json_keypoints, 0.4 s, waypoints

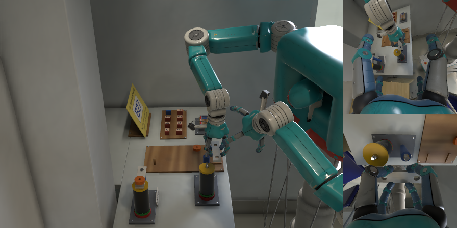R 361 -147 165, -1 -2 -100, -91 -42 2, 41, tips 0 -27 123, 27 0 122, 0 27 123, -27 0 123. L 359 53 376, -5 -78 -63, -95 -16 27, 126, tips 0 73 123, 73 0 123, 0 -73 123, -73 0 123. Base. Camera 903 1017 1091, -26 -82 -51, -94 33 -4
{"right": {"points": [362.5, -145.0, 285.2, 388.5, -134.2, 164.6, 333.5, -159.7, 165.7], "thumb": [0.0, -27.1, 122.6], "index": [27.1, 0.0, 122.4], "middle": [0.0, 27.0, 122.5], "ring": [-27.0, 0.0, 122.8]}, "left": {"points": [365.7, 146.3, 451.6, 290.2, 41.6, 396.0, 428.8, 64.8, 356.0], "thumb": [0.0, 72.7, 123.1], "index": [72.8, 0.0, 123.1], "middle": [0.0, -72.8, 123.1], "ring": [-72.8, 0.0, 123.1]}, "base": [0.0, 0.0, 0.000]}

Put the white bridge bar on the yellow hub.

{"right": {"points": [368.2, -132.3, 283.2, 387.8, -124.5, 162.9, 346.3, -143.7, 163.6], "thumb": [0.0, -17.7, 119.1], "index": [13.0, 0.0, 117.4], "middle": [0.0, 12.9, 117.3], "ring": [-11.3, 0.0, 116.5]}, "left": {"points": [365.4, 145.9, 451.7, 289.9, 41.3, 396.1, 428.5, 64.4, 356.3]}, "base": [-0.1, 0.0, 0.000]}
